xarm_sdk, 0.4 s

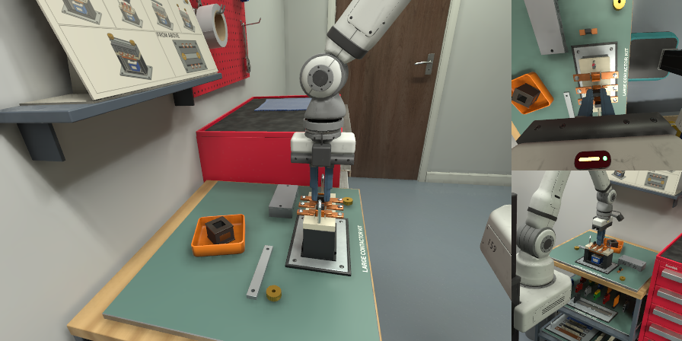R 474 -31 929, 0 0 -100, -100 -6 0, 13. Base. Camera 429 458 1199, 31 -86 -40, -95 -31 -7
arm.set_servo_cartesian([473.5, -30.7, 929.0, -180.0, 0.2, -86.8])
arm.set_gripper_position(98)
base.move(0.0, 0.0, 0.0)

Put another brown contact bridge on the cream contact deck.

arm.set_servo_cartesian([473.7, -30.7, 925.3, -179.9, 0.2, -86.8])
arm.set_gripper_position(214)
